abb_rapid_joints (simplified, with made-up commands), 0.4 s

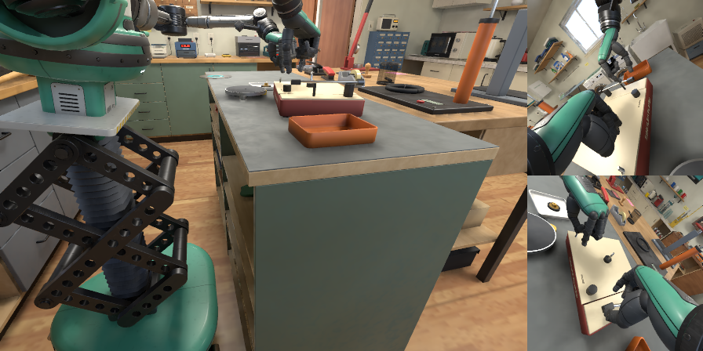R joints 113 31 -97 108 74 -60 51, 498 41 985, 0 1 -100, 83 56 1, 22, tips 15 21 124, 15 72 125, 6 43 75, -10 40 66, -21 39 59. L joints 80 72 -72 99 134 -54 -62, 514 203 964, 11 -36 -93, -28 88 -38, 0, tips 21 -44 80, 17 -47 124, 6 -44 74, -10 -40 66, -22 -38 60. Torso joints 217. Base. Camera 240 -681 1057, 21 86 -47, 97 -23 1
T_ROB_R: MoveAbsJ [113.5,30.5,-97.4,108.1,74.0,-59.7,51.1], v10, fine, tool0;
T_ROB_R: g_MoveTo 21.6;
T_ROB_R: Set_thumb [14.8,21.0,124.2];
T_ROB_R: Set_index [14.9,71.7,125.1];
T_ROB_R: Set_middle [6.3,43.4,74.7];
T_ROB_R: Set_ring [-9.9,40.1,66.4];
T_ROB_R: Set_little [-21.0,38.8,59.5];
T_ROB_L: MoveAbsJ [80.2,71.6,-72.0,99.1,133.8,-54.0,-62.3], v10, fine, tool0;
T_ROB_L: g_MoveTo 0.0;
T_ROB_L: Set_thumb [21.1,-43.8,80.3];
T_ROB_L: Set_index [17.3,-46.9,124.2];
T_ROB_L: Set_middle [5.8,-43.5,74.4];
T_ROB_L: Set_ring [-10.0,-40.3,66.2];
T_ROB_L: Set_little [-22.2,-38.3,59.9];
Set_torso [216.6];
Set_base [0.0,0.0,0.0];

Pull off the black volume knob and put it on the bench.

T_ROB_R: MoveAbsJ [112.0,26.0,-98.5,105.8,72.0,-57.0,51.2], v100, fine, tool0;
T_ROB_R: g_MoveTo 21.3;
T_ROB_R: Set_thumb [14.5,20.8,123.8];
T_ROB_R: Set_index [14.7,72.1,125.1];
T_ROB_R: Set_middle [6.2,43.4,74.7];
T_ROB_R: Set_ring [-10.7,40.2,66.0];
T_ROB_R: Set_little [-21.5,38.4,59.4];
T_ROB_L: MoveAbsJ [79.2,67.4,-70.7,92.6,138.5,-62.4,-71.5], v80, fine, tool0;
T_ROB_L: Set_thumb [21.1,-43.9,80.0];
T_ROB_L: Set_index [17.4,-48.9,125.1];
T_ROB_L: Set_middle [5.8,-43.6,75.1];
T_ROB_L: Set_ring [-10.0,-40.0,66.3];
T_ROB_L: Set_little [-22.3,-38.4,60.1];
Set_torso [215.5];
Set_base [-0.1,-0.1,0.0];
